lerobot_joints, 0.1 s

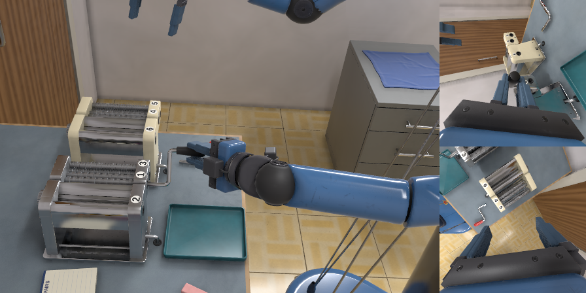R joints 3 40 82 8 -109 105, 676 -220 344, 21 12 -97, 95 -27 17, 94. L joints -5 -10 97 64 -37 3, 528 53 194, 73 -61 -31, -5 41 -91, 21. Torso joints 820. Camera 426 798 828, 5 -77 -63, -99 -12 6
{"right_j1.pos": 3.3, "right_j2.pos": 39.6, "right_j3.pos": 81.8, "right_j4.pos": 8.3, "right_j5.pos": -109.2, "right_j6.pos": 105.5, "right_grip.pos": 100, "left_j1.pos": -5.5, "left_j2.pos": -10.3, "left_j3.pos": 96.8, "left_j4.pos": 63.6, "left_j5.pos": -36.7, "left_j6.pos": 2.9, "left_grip.pos": 22, "t1.pos": 819.7}

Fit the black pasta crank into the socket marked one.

{"right_j1.pos": 3.3, "right_j2.pos": 39.6, "right_j3.pos": 81.6, "right_j4.pos": 8.3, "right_j5.pos": -109.2, "right_j6.pos": 105.5, "right_grip.pos": 100, "left_j1.pos": -5.3, "left_j2.pos": -9.7, "left_j3.pos": 96.2, "left_j4.pos": 63.7, "left_j5.pos": -36.8, "left_j6.pos": 2.7, "left_grip.pos": 0, "t1.pos": 819.7}
